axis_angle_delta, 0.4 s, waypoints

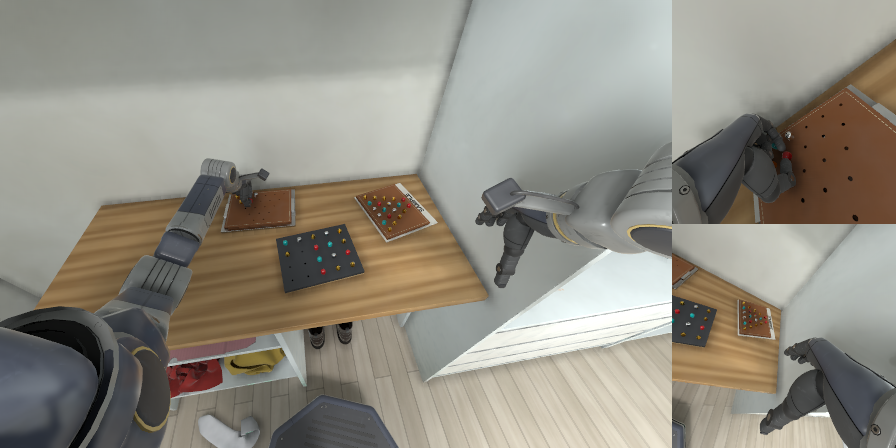R 390 -180 297, 0 0 -100, 100 2 0, 96, tips 15 -12 123, 21 106 124, 4 106 125, -13 107 122, -28 104 102. L 671 429 21, 0 0 -100, -94 -34 0, 5, tips 18 -32 106, 19 -60 108, 6 -44 65, -9 -41 57, -22 -41 51. Base. Camera 111 16 619, 65 13 -75, 19 -98 0

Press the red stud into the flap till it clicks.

right rotation: 0.37 0.93 -0.01 0.1
left position: -0.1 0.0 0.9; gripper: 0.0; thumb: 0.0 -0.5 0.0; index: 0.1 1.0 -0.1; middle: 0.0 0.1 1.0; ring: 0.0 0.1 0.9; little: 0.1 0.1 0.8
base: 0.0 0.0 0.0
